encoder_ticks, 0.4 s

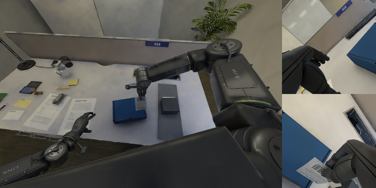R joints 91 34 -113 113 68 -69 92, 427 -85 942, -42 4 -91, 90 -10 -42, 0, tips 12 32 104, 16 40 105, 3 42 105, -11 38 102, -23 67 92. L joints 16 83 -76 136 -46 -41 105, 348 224 911, 39 -15 -91, -84 33 -42, 81, tips 13 9 103, 18 -86 105, 3 -88 105, -10 -89 102, -23 -86 87. Torso joints 800. Base. Camera 122 -16 1458, 54 -13 -83, -23 -97 0
3082,2433,761,3339,2826,1262,3094,0,12,32,104,16,40,105,3,42,105,-11,38,102,-23,67,92,2230,2987,1184,3601,1529,1581,3240,81,13,9,103,18,-86,105,3,-88,105,-10,-89,102,-23,-86,87,800,0,0,2048

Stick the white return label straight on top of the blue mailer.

3079,2250,754,3229,2862,1283,3135,0,15,50,97,16,30,101,4,38,102,-11,39,102,-23,67,92,2229,2986,1183,3600,1527,1580,3240,81,13,10,104,18,-88,105,3,-88,105,-10,-89,102,-23,-87,86,801,0,0,2048
